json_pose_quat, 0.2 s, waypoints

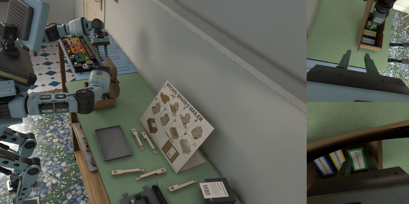R 580 -75 32, 0 -1 -100, -1 -100 1, 39. L 656 164 204, -1 -54 -84, -100 2 0, 41. Base. Camera 174 -1268 1017, 44 66 -61, 88 -45 14
{"right": {"position": [0.580, -0.075, 0.032], "rotation": [0.003, 1.000, -0.007, -0.001], "gripper": 0.039}, "left": {"position": [0.656, 0.164, 0.204], "rotation": [0.201, 0.672, -0.685, 0.199], "gripper": 0.041}, "base": [0.000, 0.000, 0.000]}

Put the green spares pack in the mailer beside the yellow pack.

{"right": {"position": [0.580, -0.075, 0.021], "rotation": [0.005, 1.000, -0.007, 0.000], "gripper": 0.048}, "left": {"rotation": [0.203, 0.672, -0.684, 0.198]}}
